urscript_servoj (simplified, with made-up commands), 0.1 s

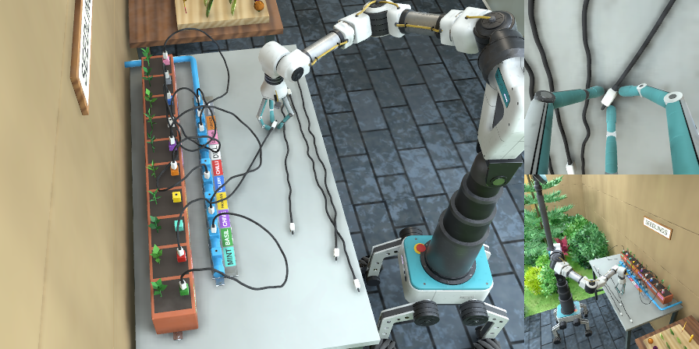R joints 65 44 -72 89 71 -88 64, 632 -290 812, 0 0 -100, 92 -39 0, 26, tips 0 -20 200, 17 10 199, -17 9 199. Torso joints 360. Base. Camera 675 1103 2294, 0 -62 -78, -100 0 0
servoj([1.1357, 0.7764, -1.2498, 1.5513, 1.2396, -1.5440, 1.1235])
rq_move(217)
set_thumb([0.000, -0.020, 0.200])
set_index([0.017, 0.010, 0.199])
set_middle([-0.017, 0.009, 0.199])
set_torso([0.360])
set_base([0.000, 0.000, 0.0000])

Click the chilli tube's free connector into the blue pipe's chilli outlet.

servoj([1.1340, 0.7766, -1.2499, 1.5514, 1.2384, -1.5418, 1.1236])
rq_move(216)
set_index([0.017, 0.010, 0.200])
set_middle([-0.017, 0.010, 0.200])
